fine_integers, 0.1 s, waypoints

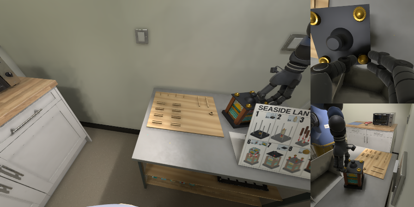R 765 -381 189, 0 0 -100, 33 -95 0, 24, tips 0 -24 176, 15 23 178, -15 22 178. Base. Camera 135 20 610, 70 24 -68, 32 -95 -1
76549,-38106,18869,-30959,-5194,60,2403,0,-2406,17631,1517,2251,17795,-1517,2244,17805,0,0,0

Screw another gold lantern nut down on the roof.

76593,-38038,18907,-30967,-5151,62,1342,0,-1889,17630,1517,1630,17798,-1517,1598,17809,-5,34,0
